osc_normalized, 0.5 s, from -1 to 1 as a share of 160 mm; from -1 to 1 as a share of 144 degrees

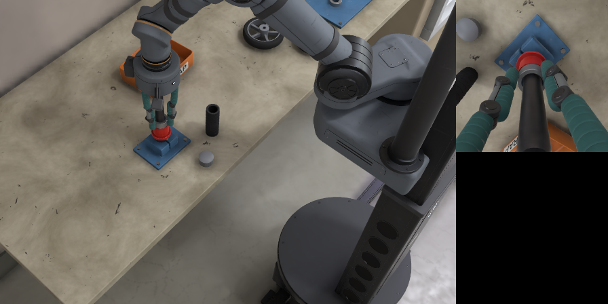R 456 344 898, 1 1 -100, 5 100 1, 34. Base. Camera -220 959 2064, 35 -46 -82, -76 -65 4

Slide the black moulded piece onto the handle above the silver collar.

[0.000, 0.000, -0.006, 0.000, 0.000, 0.000, 0.16, 0.000, 0.000, 0.000]
